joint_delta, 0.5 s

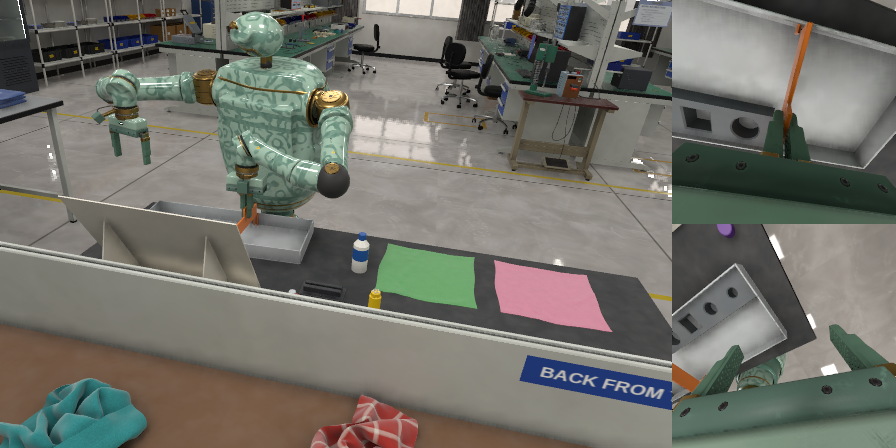R joints 89 59 -69 121 140 -131 110, 415 -260 1019, 0 0 -100, -1 -100 0, 110. L joints 74 31 -84 133 110 -125 -20, 328 97 889, 7 2 -100, -31 95 0, 4. Torso joints 300. Base. Camera 1395 884 1531, -81 -37 -45, -45 89 7

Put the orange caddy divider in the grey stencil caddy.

L458512518473481526442497 B500500500
